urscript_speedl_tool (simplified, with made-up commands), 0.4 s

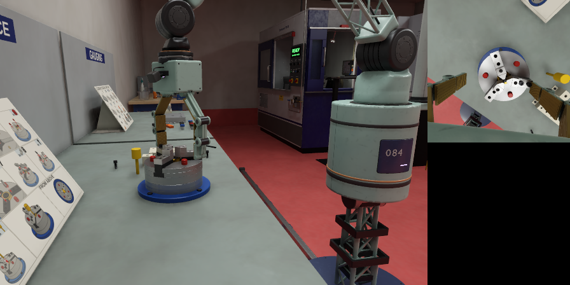R -98 199 770, 0 100 -1, -65 0 76, 176. Camera 307, 0 22 98, 100 1 0

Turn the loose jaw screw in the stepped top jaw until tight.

speedl(in_tool([0.041, 0.018, 0.002, 0.00, 0.00, 0.00]), a=5)
rq_move(0)
